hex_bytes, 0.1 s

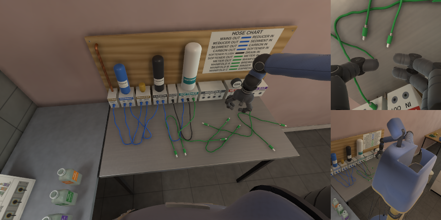R 461 771 625, 5 100 7, -84 0 54, 25, tips 0 -25 158, 15 22 160, -15 23 160. Base. Head -9 51. Camera 891, 0 78 62, 100 1 0

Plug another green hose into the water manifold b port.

87E8218D0800816862D5C800800800800800800800800800800800800800800
